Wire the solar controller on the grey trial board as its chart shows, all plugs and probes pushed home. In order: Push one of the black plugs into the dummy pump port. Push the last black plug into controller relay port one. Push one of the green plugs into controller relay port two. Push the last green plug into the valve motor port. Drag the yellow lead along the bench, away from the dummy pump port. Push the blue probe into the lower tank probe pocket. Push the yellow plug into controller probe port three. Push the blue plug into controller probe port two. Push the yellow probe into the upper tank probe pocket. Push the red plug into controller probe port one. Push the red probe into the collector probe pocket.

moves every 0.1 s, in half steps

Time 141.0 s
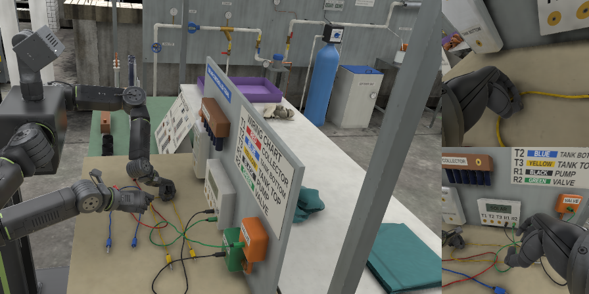C527 R457672480513574565598479504015t514520591i514559591m506536562r492534555l482533550e365653411 L471720552528594480442500419000t515469590i516458592m505463554r492466548l482466544e427638601

L447500548
L444500557
L445500564r499499499
L452500569
L457500574500498500500
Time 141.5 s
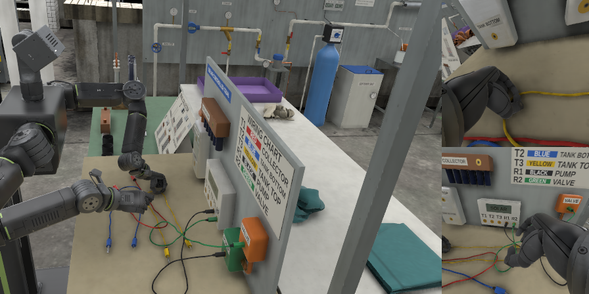C527 R456672480513574566598479504015t514520591i514559591m506536562r492534555l482533550e365653411 L461720563528594480442500419000t515469590i516458592m505462553r491464547l482465543e424635612

L463500577r500499500e480470549
L469500578e481460539
L470500580
L472500580
L470500580
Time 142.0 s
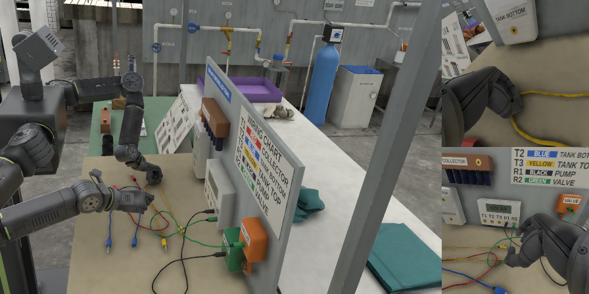C527 R457672480513574566598479504015t514520591i514559591m506536562r492534555l482533550e365653411 L455720579528594480442500419000t515469590i516458592m505462553r491464547l482465543e419629622

L472502580e458496570
L473500579e453496571
L475500579e453494565
L476500569500500500500
L480500557e457500552
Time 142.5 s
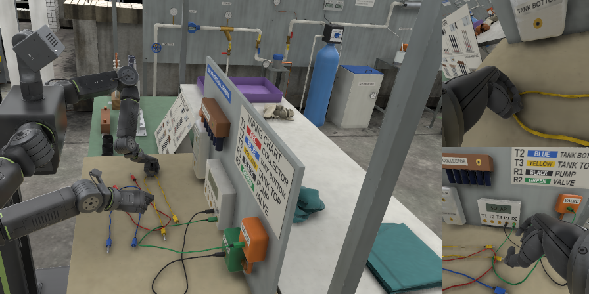C527 R456672480513574566598479504015t514520591i514559591m506536562r492534555l482533550e365653411 L450720594528594480442500418000t515469590i516458592m505462553r491464547l482465543e410628636

L484500544e462508542
L488500533e468514535
L493500519e480510521
Le487508514
hold
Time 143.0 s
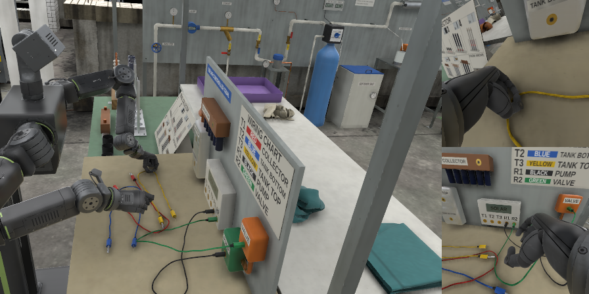C527 R456672480513574565598479504015t514520591i514559591m506536562r492534555l482533550e365652411 L448720601528594480442500418000t515469590i516458592m505462553r491464547l482465543e404629642

hold
hold
hold
hold
L500502502
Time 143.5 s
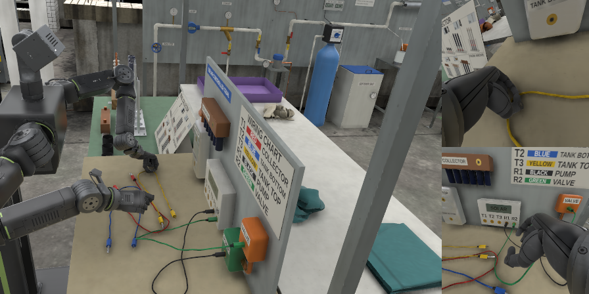C527 R456672480513574565598479504015t514520591i514559591m506536562r492534555l482533550e365652411 L448720601528594480442500418000t515469590i516458592m505462553r491464547l482465543e404629643

hold
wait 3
Lt500494496i501505495m500500502r500501501l500500501
Lt499503500i499494499m500502504r500502505l501501504
Lt499510501i498485500m500501505r500501505
Lt499512502i498484500m500501508r500501504l501502505
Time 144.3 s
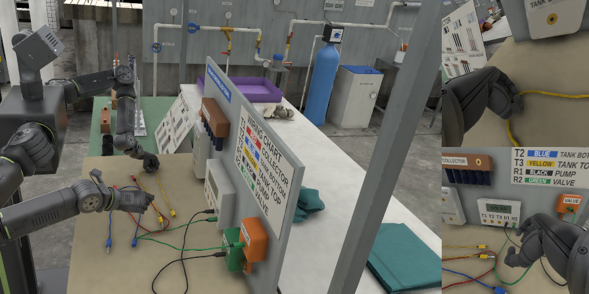C527 R457672480513574565598479504015t514520591i514559591m506536562r492534555l482533550e365652411 L448720601528594480442500418004t515472590i515449591m505464557r492465552l482466546e404630643

Lt499513503i498487501
Lt499510501i499492500r500500502l500501503
Lt499508500r500500502
hold
Lt499499500i500502500r500501501
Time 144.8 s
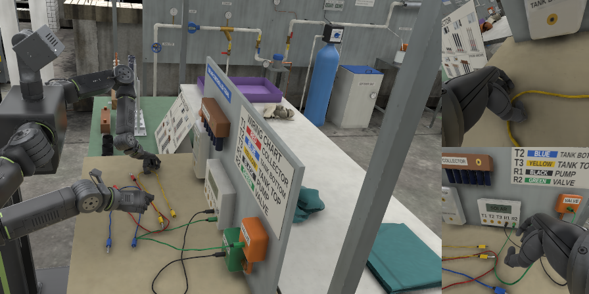C527 R456672480513574565598479504015t514520591i514559591m506536562r492534555l482533550e365652411 L448720601528594480442500418019t514483590i514439591m505464563r492466554l482468550e404629643

L496500501t500493499i501506499m500500498r500500499l500499498
L488488502t500488498i501510497m500500497r500500498l501500498
L473470504i501509497l501500498
L436452497t500503501i499497502m500500502r500500502l500500501
L401440483500504500500m500500502r500500502e468470521
